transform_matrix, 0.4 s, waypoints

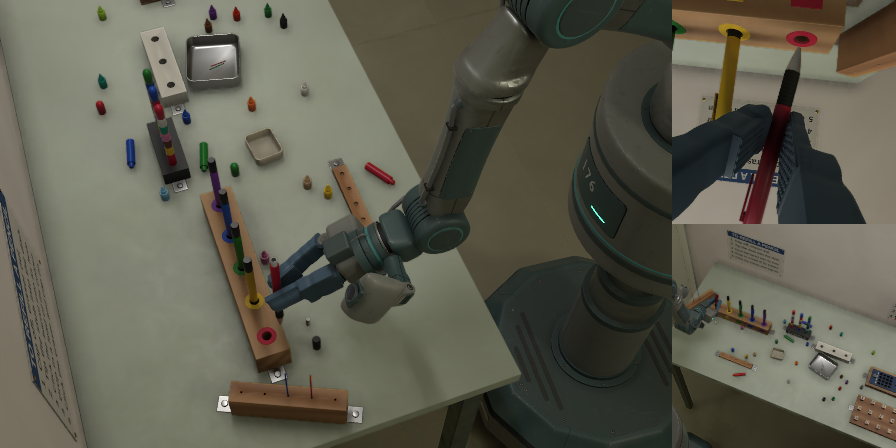R 699 102 135, 90 4 -43, 3 99 15, 12. Base. Camera 755 701 1217, -13 -54 -83, -97 24 -1
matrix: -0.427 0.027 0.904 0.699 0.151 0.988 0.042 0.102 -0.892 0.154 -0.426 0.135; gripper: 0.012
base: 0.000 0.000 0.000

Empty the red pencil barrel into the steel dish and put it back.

matrix: -0.436 -0.098 0.895 0.721 -0.044 0.995 0.088 0.118 -0.899 -0.001 -0.438 0.129; gripper: 0.000
